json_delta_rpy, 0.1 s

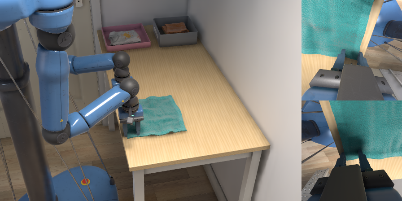R 310 -102 16, 0 -1 -100, 100 1 0, 41. L 308 109 16, 0 -1 -100, -100 -1 0, 40. Base. Camera 149 -1323 1093, 16 79 -60, 98 -20 0

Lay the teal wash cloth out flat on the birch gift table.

{"right": {"position": {"x": 0.0, "y": 0.0, "z": 2.1}}, "left": {"position": {"x": 0.1, "y": 0.0, "z": 1.7}}}
